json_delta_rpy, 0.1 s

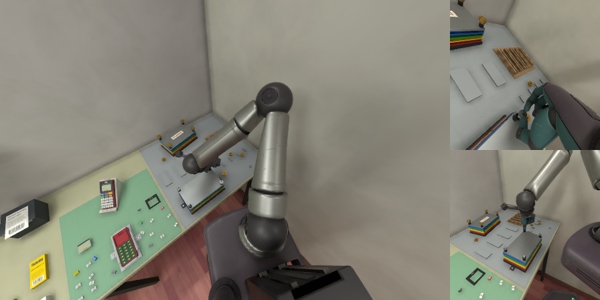R 427 91 951, 0 -1 -100, 71 -70 1, 5, tips 18 32 107, 18 59 108, 6 44 68, -10 42 60, -21 41 54. Base. Camera 14 133 1638, 58 -17 -80, -28 -96 0

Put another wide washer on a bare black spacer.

{"arm": {"position": {"x": -0.1, "y": 0.0, "z": -1.0}, "grip": 0.01}}
